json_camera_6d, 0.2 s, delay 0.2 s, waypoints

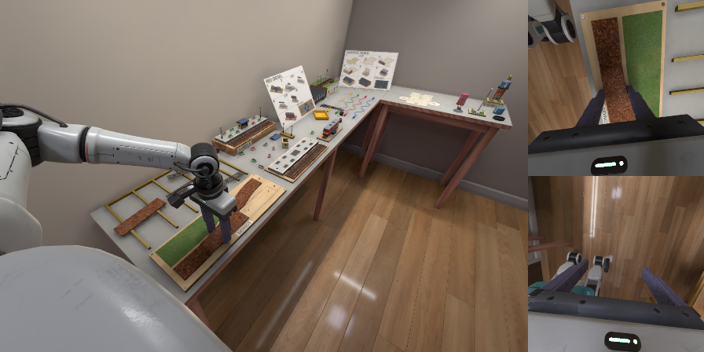R 385 159 87, 0 78 63, 80 38 -47, 128. L -132 167 633, 0 78 63, -81 -37 46, 54. Base. Head 37 39. Camera 555, 0 -78 -63
{"right": {"position": [0.385, 0.159, 0.087], "rotation": [0.605, -0.501, 0.619, 0.796, 0.380, -0.470], "gripper": 0.128}, "left": {"position": [-0.132, 0.167, 0.633], "rotation": [-0.590, 0.505, -0.630, -0.807, -0.371, 0.459], "gripper": 0.054}, "base": [0.000, 0.000, 0.000], "head": [0.649, 0.680]}

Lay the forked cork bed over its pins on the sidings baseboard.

{"right": {"position": [0.385, 0.159, 0.087], "rotation": [0.605, -0.501, 0.619, 0.796, 0.380, -0.470], "gripper": 0.128}, "left": {"position": [-0.132, 0.169, 0.635], "rotation": [-0.587, 0.507, -0.631, -0.810, -0.369, 0.456], "gripper": 0.063}, "base": [0.001, 0.000, 0.000], "head": [0.634, 0.674]}
